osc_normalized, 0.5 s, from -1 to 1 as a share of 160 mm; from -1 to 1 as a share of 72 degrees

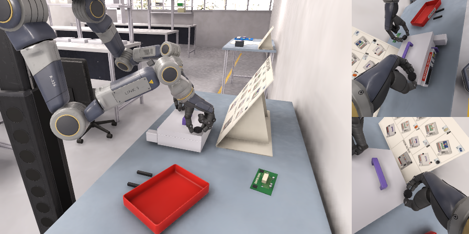R 529 -90 87, -1 1 -100, 91 40 0, 29, tips 15 24 124, 24 69 125, 6 69 125, -10 41 61, -22 40 56. L 453 111 85, 0 2 -100, -50 86 1, 29, tips 15 -25 124, 23 -68 126, 6 -69 125, -10 -41 63, -21 -40 57. Base. Camera 501 -794 447, -6 91 -42, 100 7 1

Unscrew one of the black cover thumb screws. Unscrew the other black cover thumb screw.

[-0.001, -0.003, -0.001, -0.004, 0.000, -0.811, 0.40, 0.000, 0.016, 0.003, 0.000, -0.007, 0.000, 0.000, -0.013, 0.003, 0.000, -0.003, 0.015, -0.001, -0.001, 0.007, 0.002, 0.000, 0.006, 0.001, 0.003, -0.812, 0.41, -0.001, -0.015, 0.000, 0.000, 0.010, -0.001, 0.000, 0.012, 0.003, 0.001, -0.001, 0.015, -0.001, 0.004, 0.015, 0.000, 0.000, 0.000]
